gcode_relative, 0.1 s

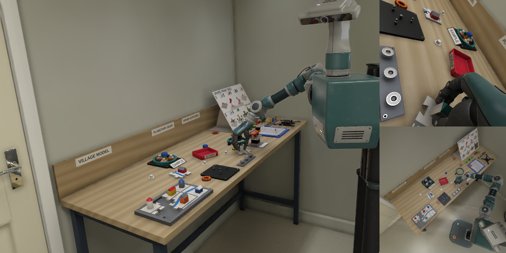R 361 -534 35, 0 0 -100, 95 32 0, 18, tips 15 30 124, 24 64 125, 6 63 125, -10 40 66, -21 39 59. Base. Camera 368 1094 582, 15 -96 -25, -99 -14 -7

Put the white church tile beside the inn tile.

G91 G1 X0.0 Y0.0 Z0.0 A0.0 B0.0 C0.0 S12.2
